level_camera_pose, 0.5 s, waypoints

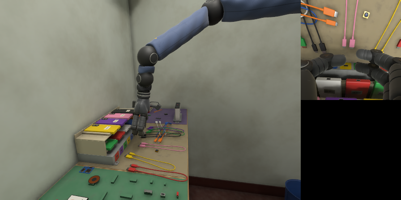R -65 320 671, -14 99 3, -23 0 -97, 18, tips 0 -21 159, 15 19 160, -15 19 160. Base. Camera 1200, -1 23 97, 100 5 0
R484580418486599503477500403018t500500500i500500500m500500500 B500500500

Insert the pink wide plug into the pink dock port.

R483583417487599503477500403018
